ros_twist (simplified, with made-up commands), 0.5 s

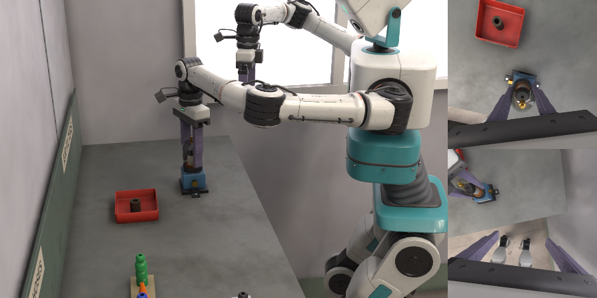R 438 -40 199, 0 0 -100, 0 -100 0, 128. L 560 159 88, 0 0 -100, 68 -73 0, 51. Camera 176 1584 748, 19 -90 -39, -98 -20 -1

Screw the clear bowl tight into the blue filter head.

right_twist: {linear: {x: 0.000, y: 0.000, z: 0.000}, angular: {x: 0.00, y: 0.00, z: 0.00}}
right_gripper: {position: 0.128}
left_twist: {linear: {x: 0.000, y: 0.000, z: -0.001}, angular: {x: 0.00, y: 0.00, z: -2.08}}
left_gripper: {position: 0.041}
